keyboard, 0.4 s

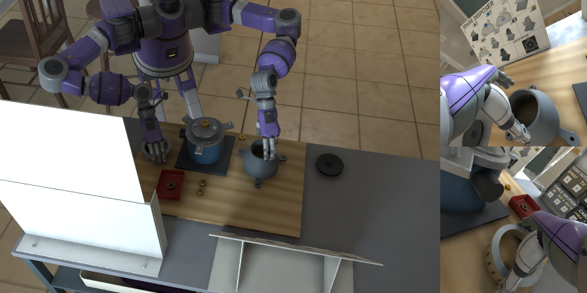R -223 1120 945, 1 100 1, 30 0 -95, 96, tips 15 -23 118, 21 112 121, 4 107 125, -12 107 121. L 154 1021 879, 0 100 0, -23 0 97, 96, tips 15 11 123, 24 -104 124, 6 -105 125, -10 -41 66. Base. Camera 1148, 0 76 65, 100 -1 0

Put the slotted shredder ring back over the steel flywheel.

R> x4 thumb 0 26 7 index -1 -16 4 middle 0 -7 0 ring 0 -6 1
